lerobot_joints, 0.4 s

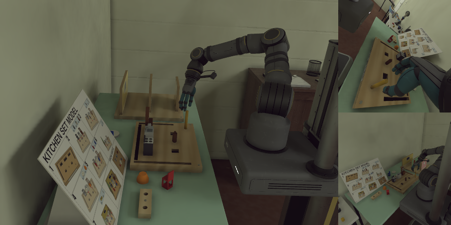R joints 111 56 67 98 -14 70 -103, 304 -274 111, 2 3 -100, 50 86 4, 45, tips 12 11 104, 18 69 105, 4 69 105. Torso joints 541. Base. Camera 449 933 621, -6 -91 -41, -100 3 6
{"j1.pos": 110.9, "j2.pos": 56.1, "j3.pos": 67.3, "j4.pos": 98.0, "j5.pos": -14.1, "j6.pos": 70.2, "j7.pos": -103.2, "grip.pos": 56, "thumb_x.pos": 12.4, "thumb_y.pos": 10.7, "thumb_z.pos": 104.2, "index_x.pos": 17.5, "index_y.pos": 68.7, "index_z.pos": 105.4, "middle_x.pos": 3.9, "middle_y.pos": 68.8, "middle_z.pos": 105.3, "t1.pos": 541.4, "forward.pos": 0.0, "left.pos": 0.0, "turn_left.pos": 0.0}

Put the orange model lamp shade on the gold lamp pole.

{"j1.pos": 113.1, "j2.pos": 47.1, "j3.pos": 78.0, "j4.pos": 105.9, "j5.pos": -7.6, "j6.pos": 68.5, "j7.pos": -94.3, "grip.pos": 67, "thumb_x.pos": 12.4, "thumb_y.pos": 5.7, "thumb_z.pos": 104.1, "index_x.pos": 17.5, "index_y.pos": 72.6, "index_z.pos": 105.3, "middle_x.pos": 3.9, "middle_y.pos": 72.7, "middle_z.pos": 105.2, "t1.pos": 541.3, "forward.pos": 0.0, "left.pos": -0.1, "turn_left.pos": 0.0}
